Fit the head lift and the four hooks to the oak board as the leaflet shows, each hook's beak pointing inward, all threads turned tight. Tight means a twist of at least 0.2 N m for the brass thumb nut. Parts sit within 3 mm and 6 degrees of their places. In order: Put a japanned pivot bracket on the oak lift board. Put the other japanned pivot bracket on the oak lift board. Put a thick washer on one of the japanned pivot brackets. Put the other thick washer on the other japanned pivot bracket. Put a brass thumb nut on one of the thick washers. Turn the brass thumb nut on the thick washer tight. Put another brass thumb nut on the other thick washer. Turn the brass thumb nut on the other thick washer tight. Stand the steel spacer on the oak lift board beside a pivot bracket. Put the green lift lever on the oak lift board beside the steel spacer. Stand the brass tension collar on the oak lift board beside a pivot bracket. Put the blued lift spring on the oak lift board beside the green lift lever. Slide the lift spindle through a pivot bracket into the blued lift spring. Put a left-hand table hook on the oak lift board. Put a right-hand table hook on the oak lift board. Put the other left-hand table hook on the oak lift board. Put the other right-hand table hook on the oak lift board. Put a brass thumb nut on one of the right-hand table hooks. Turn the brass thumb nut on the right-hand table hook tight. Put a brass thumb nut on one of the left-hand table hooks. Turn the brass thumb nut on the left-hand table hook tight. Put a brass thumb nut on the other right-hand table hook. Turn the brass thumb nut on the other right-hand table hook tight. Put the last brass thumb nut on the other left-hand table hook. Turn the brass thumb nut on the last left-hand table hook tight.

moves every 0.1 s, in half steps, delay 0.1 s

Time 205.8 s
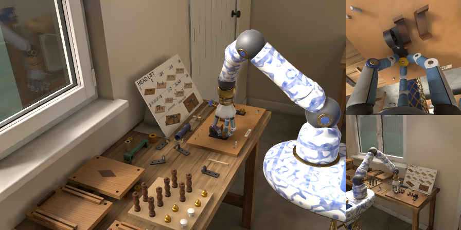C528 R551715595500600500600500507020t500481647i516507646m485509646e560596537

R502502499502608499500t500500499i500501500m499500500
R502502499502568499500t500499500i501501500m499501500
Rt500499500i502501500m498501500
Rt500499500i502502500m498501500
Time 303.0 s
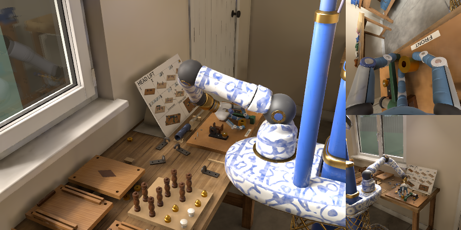C528 R574715618584554503446584499039t500475646i527515647m476508646e512626557

Rt500504501i499500500
Rt500504501
Rt500505500
Rt500506500
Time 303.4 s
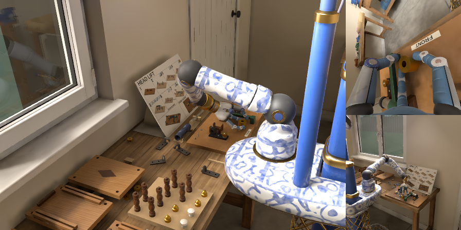C528 R574715618584554504446584499035t500480647i527515647m476508646e512626557

Rt500506500
Rt500505500
Rt500506500
Rt500506500
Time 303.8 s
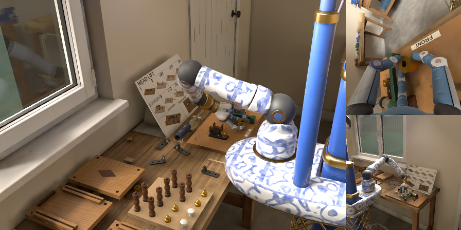C528 R574715618584554504446584499031t500487647i527515647m476508646e512626557

Rt500503499i496498499m505503500
Rt500506496i490495497m510499497
Rt500509493i485492494m515496494
Rt500510494i484492494
R497504500
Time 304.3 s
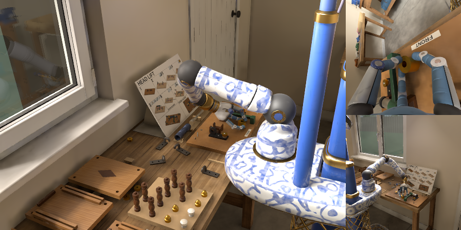C528 R574715618584553503447585499027t500489646i526514646m477508646e512626557

Rt500508496
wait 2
R497496500
R497486500
R497470500496498501500
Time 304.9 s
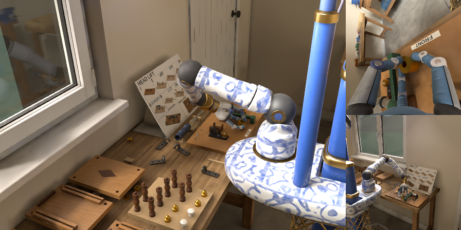C528 R574714618584553503447585498025t500491645i525514646m477508646e512626557

R496458498494498505500t500501500i488495496m512498496
R487458497486494514500
R479466497477490522500t500502499i486495495m513497495e536432506
R473476496469486531500t500504498i485494494m515496494e550428516
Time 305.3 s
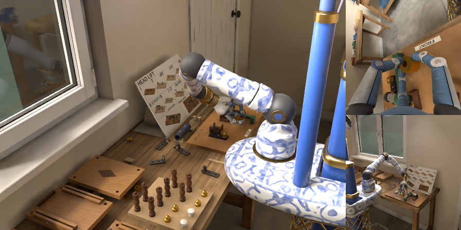C528 R573708618583556503444583494025t500492645i526515647m477509646e516617556

R469486494464484538500i483493493m516495493
R468490493463480544500
R465490493465478545500
R465490493466476547500m516496493
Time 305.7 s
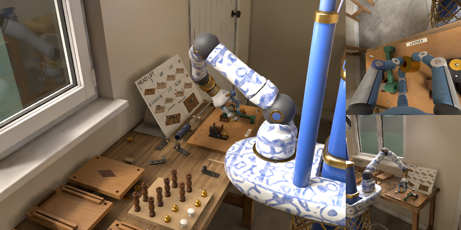C528 R566704617566575495428561469025t500492644i525515646m477508646e529600560

R466492494469474547500
R466492494473474549500
R465492493474474550500i484493494m516497494
R465494493476472552500t500503499
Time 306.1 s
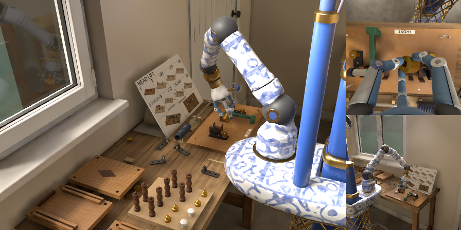C528 R558703615539591484421523443025t500492644i525515646m477508646e545590566

R468494493480472551500
R468494493483472551500m517498494
R468498493486472551500i483494493
R472504495488476544500
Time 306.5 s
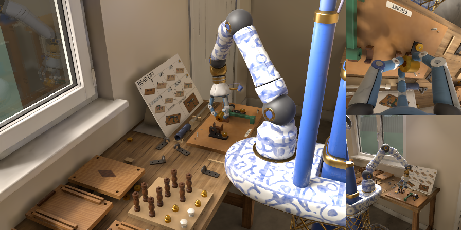C528 R548702612504596472437480425025t500492645i525515646m477508646e558586571

R481508495491484536500
R487510497495490522500
R495510497498496510500
R499506498498500504500m517498493e495506504
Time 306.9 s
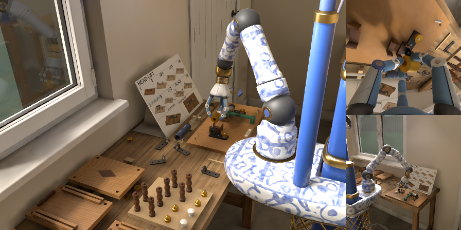C528 R543703611483592465456461419025t500492645i525515646m477508646e565588577

R500502500t500502499e494504502
Ri483495493
hold
hold
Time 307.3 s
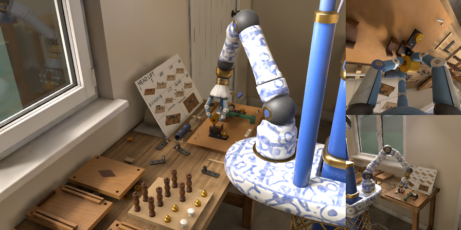C528 R542705611481592464457460419025t500492645i525515646m477508646e564588578

R500504500497496503500i484495494m517499493
R501508502495494504500
R501510502494494502500
R500510500496496501500
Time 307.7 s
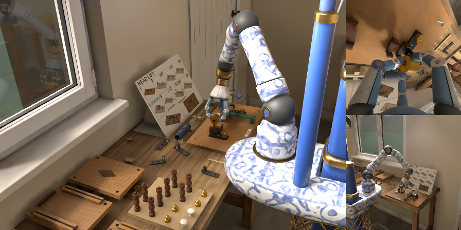C528 R543706611481590462460457419025t500492645i525515646m478508645e565590579

R500510500497496503500
R500508500497496503500m518499493
R500510500i483495493
R502510499
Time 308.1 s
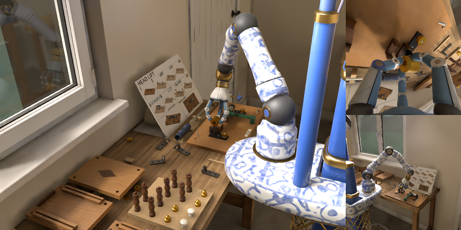C528 R542708611481589459463455419025t500492645i525515646m478508645e564592582

R502510499
R500508500
R499508498
R499510498t500502499
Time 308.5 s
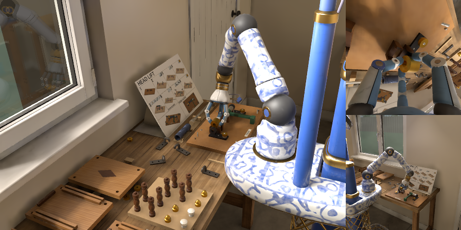C528 R542711611481589459463455419025t500492645i525515646m478508645e564594583

R499510498
R499508498
R500508497
R500510497
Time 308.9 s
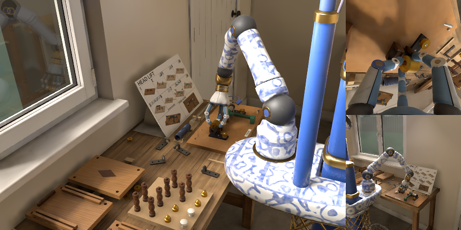C528 R542713611481589459463455419025t500492645i525516646m478508645e564595584

R500498500
hold
hold
hold
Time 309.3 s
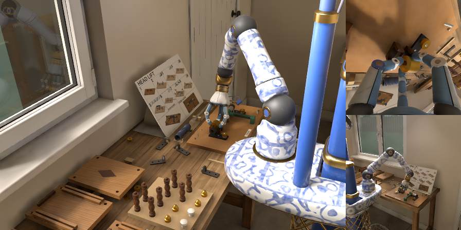C528 R542713611481589459463455419025t500492645i525516646m478509645e564595584

Rm518499494
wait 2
R499498496
R498500494t500501500i489497497m510498497
Rt500501500i498499500m502500500
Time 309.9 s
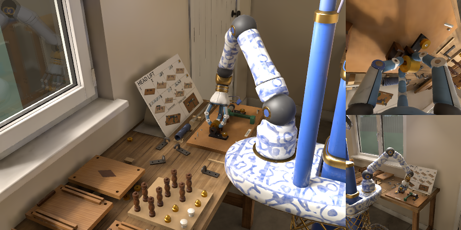C528 R542713611481589459463455419025t500492645i525516646m478509645e564594584

Rt500499500i501500500m499500500
Rt500498500i501501500m499501500
Rt500498499i500502499m498502500
Rt500498499i502502499m497502500
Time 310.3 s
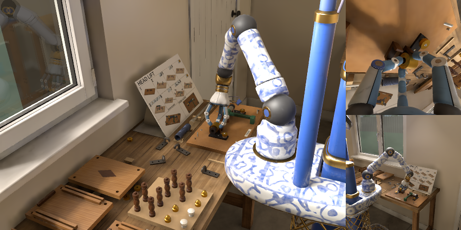C528 R542713610481589459463455419028t500490646i527516647m477509645e564594584

Rt500496500m495503500
Rt500491501i501500500m497503501
Rt500488501i499499500m500503501
Rt500490501i498498500m502502501
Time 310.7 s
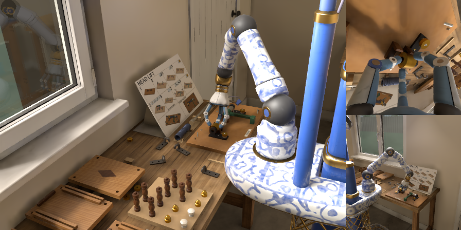C528 R542713610481589459463455419036t500485645i528518646m473512645e564594584

Rt500494501i497498501m503500501
R499498498i497497500m504499500
Rt500494500i501500500m498502500
R500500497t500494500i501500500
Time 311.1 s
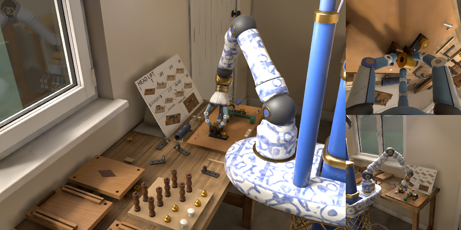C528 R542713610481589459463455419039t500475646i526515647m476513647e564594584

Rm497502500
hold
hold
hold
R500490500
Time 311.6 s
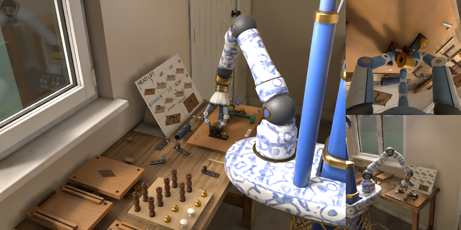C528 R542713610481589459463455419046t500469646i527515647m473515647e564594584

R497478500500502500500
R492466499500508494500
R482456500501520489500
R462460501503540479500
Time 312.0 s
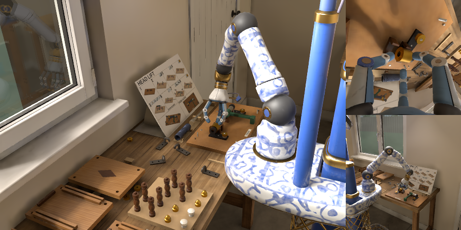C528 R540707610482590460458456421046t500469646i527515647m473515647e564592581

R444472502506558469500t500497500i503502500m497502500
R428486501507574465500t500494500i505503500m495503500
R420494501512586464500
R419498500513592466500e430502444
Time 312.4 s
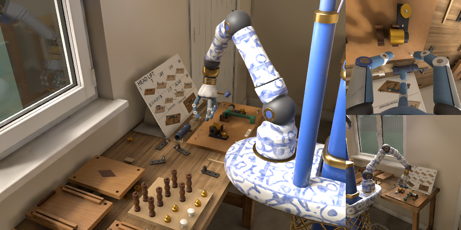C528 R527702610487595473417475450054t500465646i530517647m470517647e556587572

R419500500514594470500
R418504501518592475500
R425512500520588480500
R440522500515572487500
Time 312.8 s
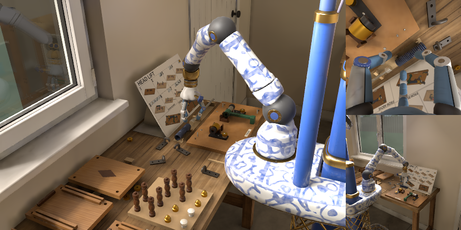C528 R510703611496600491401498514057t500463646i532518647m468518647e541589560

R456532500512552493500
R476532502507528496500
R492524499504510499500
R500512500
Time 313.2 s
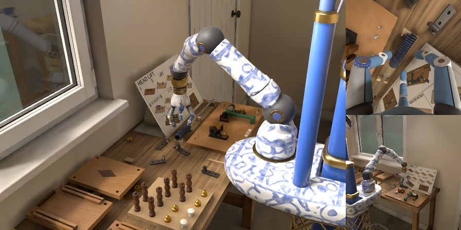C528 R502709612501600499411501546057t500463646i532518647m468518647e530596554

hold
hold
hold
R501504502
R501510502
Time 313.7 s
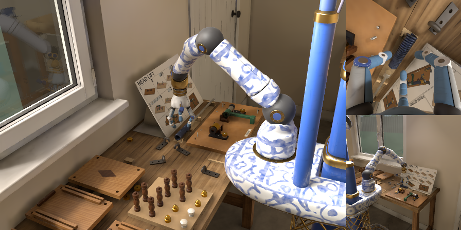C528 R502710612500600500411500546057t500463646i532518647m468518647e529596554

R498520501
R498528501e487518506
R500532503e485520507
R500532500
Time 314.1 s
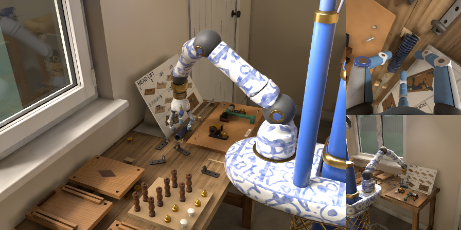C528 R502715612500600500411500546057t500463646i532518647m468518647e528599556

R500524500
R500516500
hold
hold
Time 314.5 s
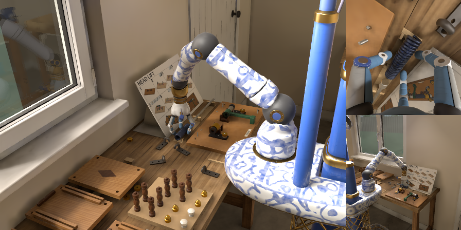C528 R502720612500600500411500546057t500463646i532518647m468518647e526602557

Rt500503500i497499500m502499500
Rt500508500i493496500m507496500
Rt500512500i490494500m510494500
Rt500512500i490494500m510494500
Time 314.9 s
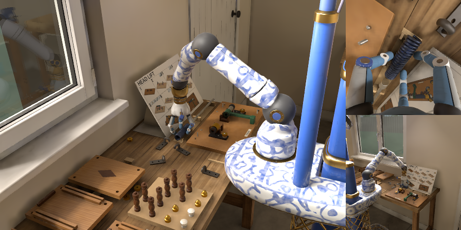C528 R502720612500600500411500546048t500469647i527516647m472516647e526602557

R500500500t500499500i489494500m511494500
Rt500503499i496497499m502498499
Rt500511496i494494496m506494496
Rt500519493i489491492m511491492
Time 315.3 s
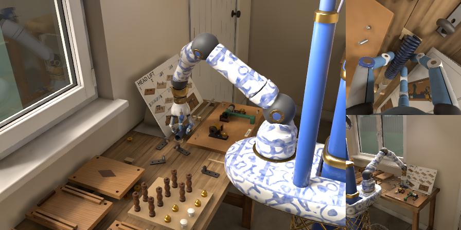C528 R502720612500600500411500546037t500469648i520513647m479513647e526602557

Rt500522491i485487490m516488490
Ri487487492m513487492
Rt500519492i492487494m508487494
Ri494487495m505487496
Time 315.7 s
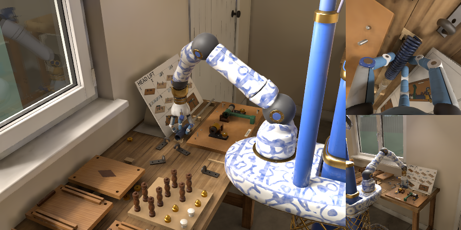C528 R502721612500600500411500546028t500471647i514513644m486512643e526602557

Ri494486495
R500496500t500520492i495486495m505486496
R500490500
R503480500
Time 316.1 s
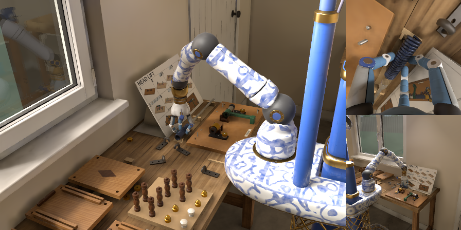C528 R502720612500600500411500546029t500471647i514512644m485512644e526602557

R511468501i496485495m504485495
R524458506
R548454514
R575458521i497485495m503485495
